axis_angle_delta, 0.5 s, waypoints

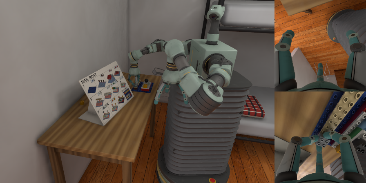R 455 -331 47, -4 0 -100, -97 25 4, 22, tips 0 -13 142, 20 6 144, -21 8 144. L 299 288 258, 0 0 -100, 0 -100 0, 142, tips 0 82 147, 71 -41 147, -71 -41 147. Base. Camera 494 1139 714, -4 -89 -44, -100 3 2

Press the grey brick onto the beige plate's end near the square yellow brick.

right position: 0.2 0.0 0.2; rotation: 0.50 0.84 0.21 0.6; gripper: 2.7; thumb: 0.0 -0.3 0.0; index: 0.3 0.1 0.1; middle: -0.2 0.2 0.0
left position: 0.1 -0.1 0.0; rotation: -0.69 0.71 0.15 0.2
base: 0.0 0.0 -0.1
